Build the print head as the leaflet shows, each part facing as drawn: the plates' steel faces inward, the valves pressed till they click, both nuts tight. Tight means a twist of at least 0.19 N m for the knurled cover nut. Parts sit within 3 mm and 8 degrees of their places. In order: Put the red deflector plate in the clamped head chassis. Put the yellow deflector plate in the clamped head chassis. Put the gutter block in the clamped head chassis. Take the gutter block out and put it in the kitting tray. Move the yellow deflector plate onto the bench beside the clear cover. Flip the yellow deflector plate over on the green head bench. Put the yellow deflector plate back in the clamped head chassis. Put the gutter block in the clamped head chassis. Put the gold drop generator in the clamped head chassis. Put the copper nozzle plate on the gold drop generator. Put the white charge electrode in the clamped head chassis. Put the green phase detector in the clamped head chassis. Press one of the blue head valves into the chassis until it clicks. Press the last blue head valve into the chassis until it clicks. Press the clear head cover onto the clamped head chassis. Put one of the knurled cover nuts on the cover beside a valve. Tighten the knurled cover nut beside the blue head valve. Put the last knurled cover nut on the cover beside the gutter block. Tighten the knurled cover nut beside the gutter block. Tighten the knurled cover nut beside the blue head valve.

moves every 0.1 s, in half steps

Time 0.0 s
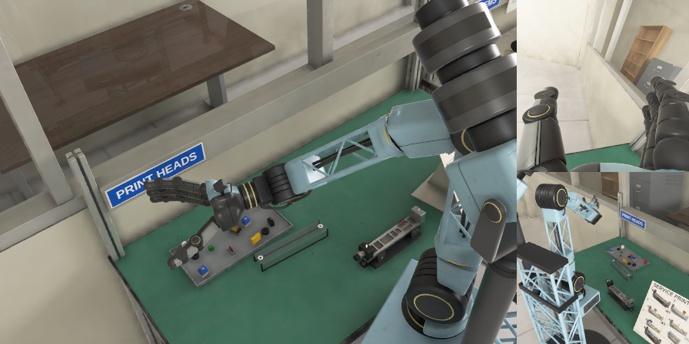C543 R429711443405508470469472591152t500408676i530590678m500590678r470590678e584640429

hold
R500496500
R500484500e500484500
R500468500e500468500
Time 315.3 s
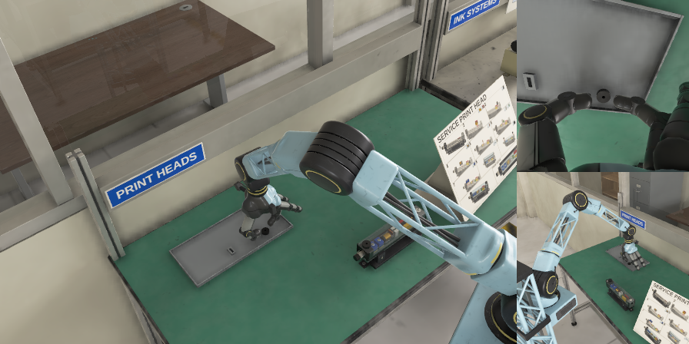C543 R477812522503600502574496568034t500471657i530624657m500527660r470625657e522670443

R500516500t500505500m500495500
R500510500
Rm500495500
Rt500503500m500495500
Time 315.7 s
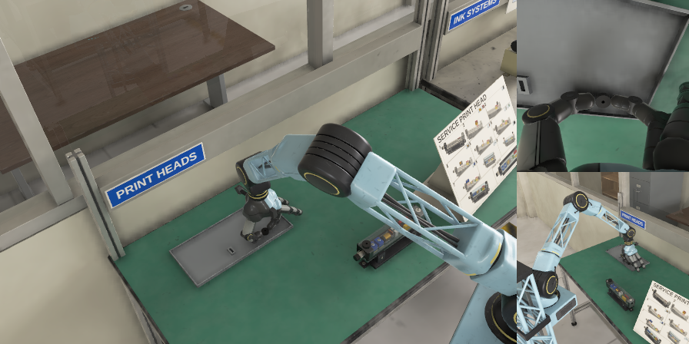C543 R477814522503600503574496568025t500475657i530624657m500523660r470625657e521672444

hold
Rt500498500m500499500
Rt500500499i500499501m500497498r500499501
Rt500502499i500495505m500495497r500493506
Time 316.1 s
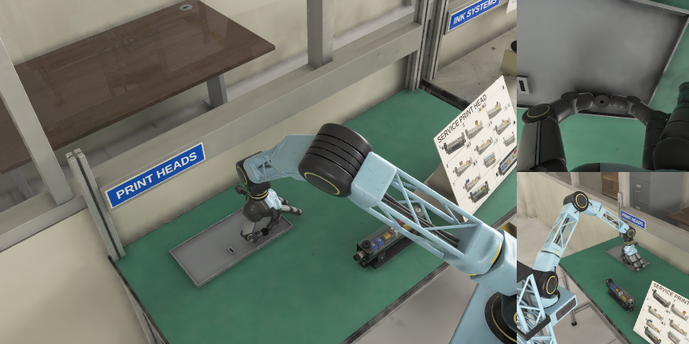C543 R477814522503600503574496568023t500475658i530624657m500521660r470625657e522672444

Rt500504498i500493506m500493497
Ri500493506r500492506
Rt500505498i500492506m500494498r500492506
Ri500492506m500494498r500492506
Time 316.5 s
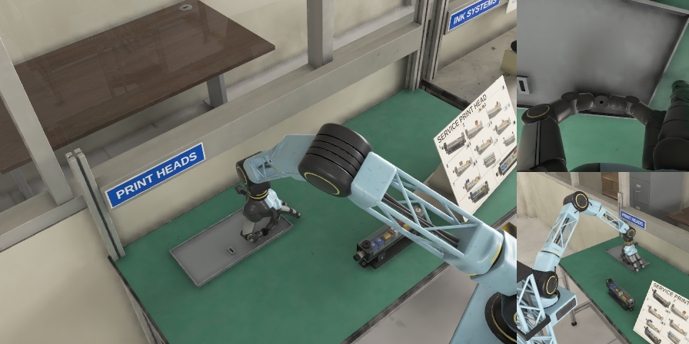C543 R477814522503600503574496568020t500475657i530618663m500519659r470616664e522672444

Ri500492506r500492505
R500498500i500492505m500493498r500492505
R500492500i500492505m500493497r500492505
R500484500t500505498r500492505
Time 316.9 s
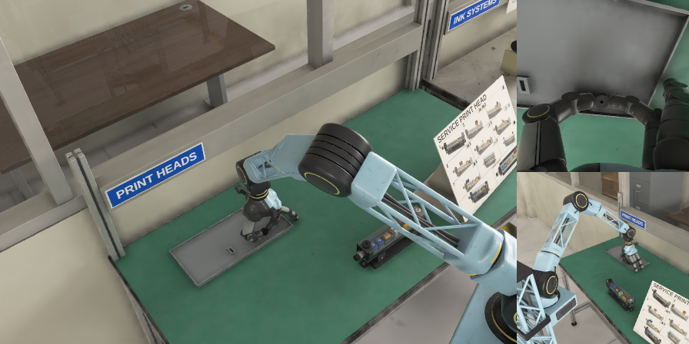C543 R477814522503600503574496568020t500476657i530606671m500519660r470606671e522671444

R500472500i500494503r500492504
R500464500
R500474500i500496502r500496502
Ri500495502r500496502
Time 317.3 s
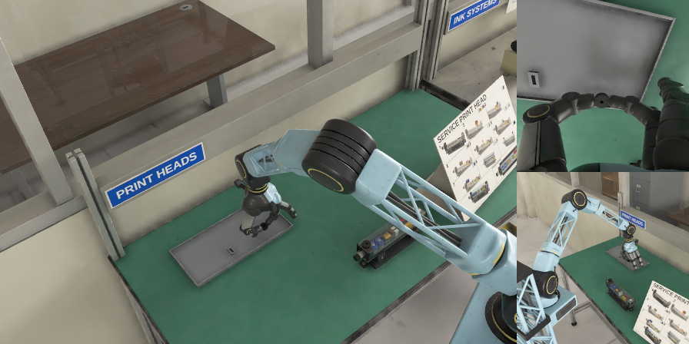C543 R477808522502600503574496567019t500476657i530600674m500519660r470598675e523668442

R500500500
hold
Ri500498501r500499500
hold
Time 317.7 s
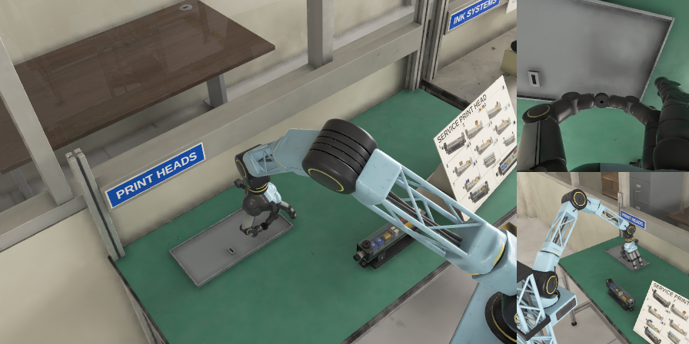C543 R477808522503600503574496568019t500476657i530596676m500519660r470595677e523668442

R509486500500490500500
R526462498500470500500
R553446499503454504500
R585450498506444506500
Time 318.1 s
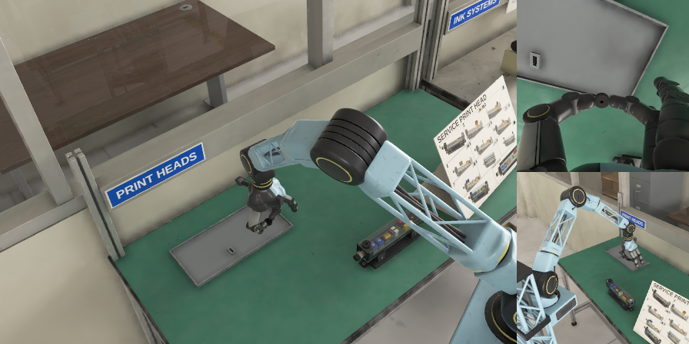C543 R482801522501600504559496580019t500476657i530595676m500519660r470594676e530660442

R604458496510440507500
R612464494515440510500
R616468494518442509500
R614474495518446505500
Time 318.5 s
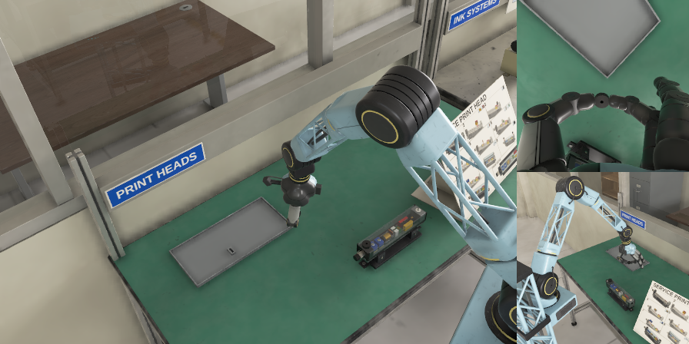C543 R506793521491599514519488597019t500476657i530595676m500519660r470594676e552640444

R607480496515450501500
R607484496514450496500
R613482497511450492500
R615482498508450489500
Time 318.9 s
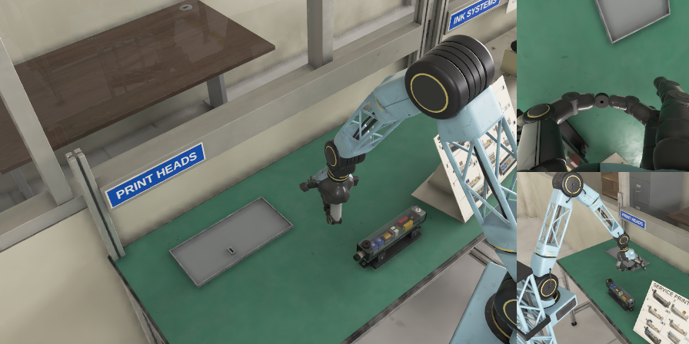C543 R529789520486597520481478596019t500476657i530595676m500519660r470594676e573629447

R614486499505450487500
R610488498503450486500
R605488499500452484500
R598488498495454484500
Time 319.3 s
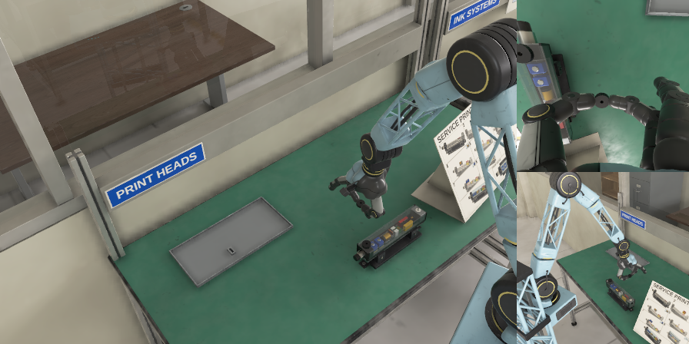C543 R550787520487597519450477583019t500476657i530595676m500519660r470594676e590623448

R596492499492456485500
R592492502490456485500
R590494501487454486500
R589496500488452489500
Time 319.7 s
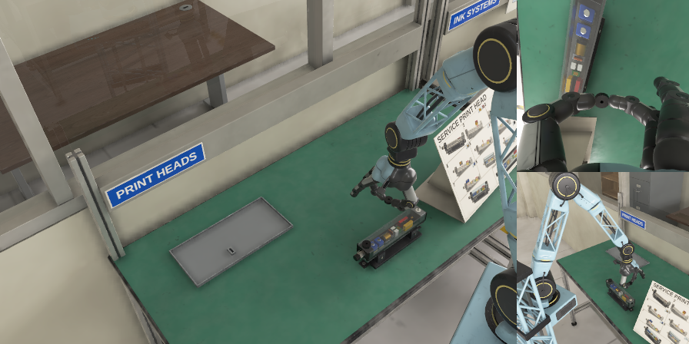C543 R572785519494599509420490559019t500476657i530595676m500519660r470594676e601622450

R589498500489450492500
R589498500489448494500
R570504501493452496500
R545514501496458498500
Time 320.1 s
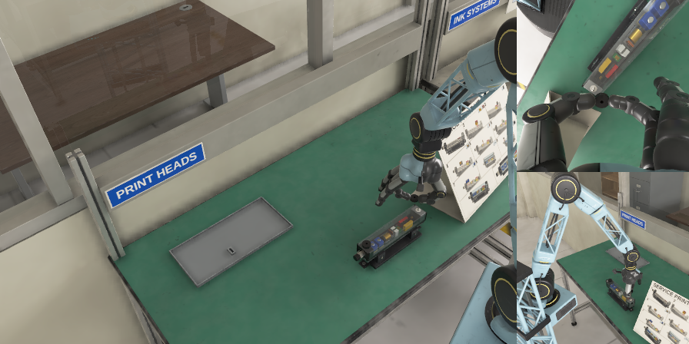C543 R590785519496600501403496525019t500476657i530595676m500519660r470594676e611622453

R521514500498472499500
R509508500
hold
hold
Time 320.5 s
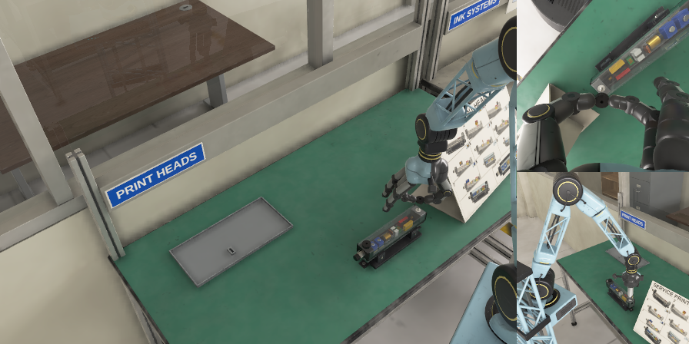C543 R593787519496600500401496513019t500476657i530595676m500519660r470594676e613623455

hold
R500502500
R501512498503500499500
R501524498
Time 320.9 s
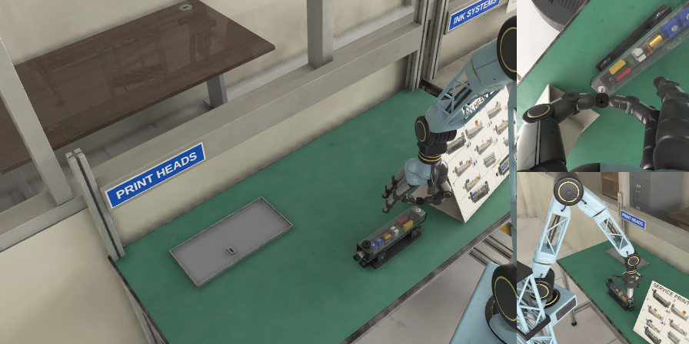C543 R593788519497600501401497513019t500476657i530595676m500519660r470594676e612623456

R501526498
R500524500
R500516500
R498510499
